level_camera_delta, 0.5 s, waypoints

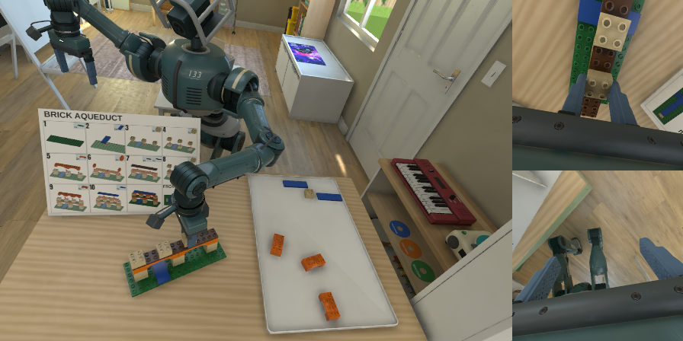R -490 451 856, 0 100 0, -90 0 43, 110. L -69 627 419, 0 100 1, -52 -1 86, 30. Base. Camera 1526, 11 66 74, 99 -17 0

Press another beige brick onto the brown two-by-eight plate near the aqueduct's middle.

L501515500500500500470
